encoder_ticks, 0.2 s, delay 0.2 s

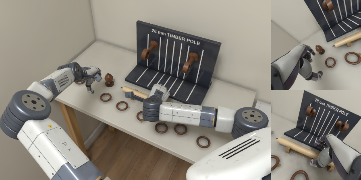R joints 81 -10 -94 69 21 -86 113, 656 160 65, 45 13 -88, 84 -39 37, 50, tips 15 14 124, 21 79 125, 4 79 126, -12 80 122, -27 82 109. L joints -55 131 27 74 144 -22 -23, 688 420 97, 13 -7 -99, -97 21 -14, 43, tips 15 -7 119, 15 -86 120, 6 -43 74, -10 -40 66, -22 -39 59. Torso joints 638. Base. Camera -92 166 866, 70 7 -71, 8 -100 -2
2970,1936,981,2832,2287,1074,3330,50,15,14,124,21,79,125,4,79,126,-12,80,122,-27,82,109,1422,3537,2353,2885,3690,1792,1783,43,15,-7,119,15,-86,120,6,-43,74,-10,-40,66,-22,-39,59,638,0,0,2048

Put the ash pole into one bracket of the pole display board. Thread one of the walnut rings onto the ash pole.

2919,1935,998,2798,2231,1100,3316,50,15,14,124,21,79,125,4,79,125,-12,80,122,-27,82,109,1448,3719,2177,2929,3441,1869,2383,44,15,-6,119,15,-86,120,6,-43,74,-10,-40,66,-22,-39,59,638,0,0,2048
